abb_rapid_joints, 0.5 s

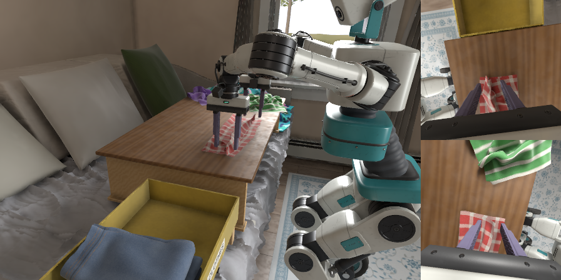R joints 104 45 -103 110 -82 83 -27, 427 -183 788, 0 1 -100, -100 -3 0, 55. L joints 112 41 -114 107 103 -77 152, 438 186 788, 0 0 -100, 100 2 0, 55. Torso joints 202. Base. Camera 193 1060 1184, 30 -87 -39, -94 -33 2
T_ROB_R: MoveAbsJ [103.9,44.6,-103.4,110.5,-81.9,82.8,-27.2], vmax, fine, tool0;
T_ROB_R: g_MoveTo 55.4;
T_ROB_L: MoveAbsJ [112.1,41.3,-114.2,107.5,103.3,-76.9,152.4], vmax, fine, tool0;
T_ROB_L: g_MoveTo 55.5;
Set_torso [202.5];
Set_base [0.0,0.0,0.0];

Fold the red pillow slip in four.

T_ROB_R: MoveAbsJ [108.3,43.9,-102.0,109.0,-77.2,86.8,-27.9], vmax, fine, tool0;
T_ROB_L: MoveAbsJ [115.4,42.0,-111.4,106.9,106.8,-81.0,151.1], vmax, fine, tool0;
Set_base [0.0,-0.1,0.0];
